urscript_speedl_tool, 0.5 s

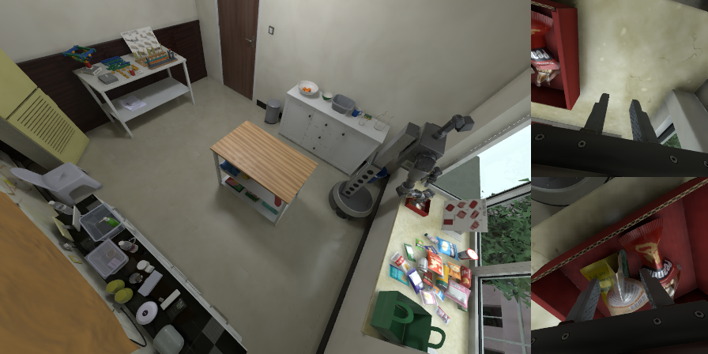R 1795 1520 802, 18 98 -1, 76 -13 63, 60. L 1951 1442 985, 23 95 -20, 59 3 81, 32. Base. Camera 2180, 10 83 55, 99 -12 0

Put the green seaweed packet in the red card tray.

speedl(in_tool([-0.004, 0.005, -0.035, -0.02, -0.03, 0.00]), a=5) # right
rq_move(116) # right
speedl(in_tool([0.000, 0.000, 0.000, 0.00, 0.00, 0.00]), a=5) # left
rq_move(181) # left
set_base([0.000, 0.000, 0.000])
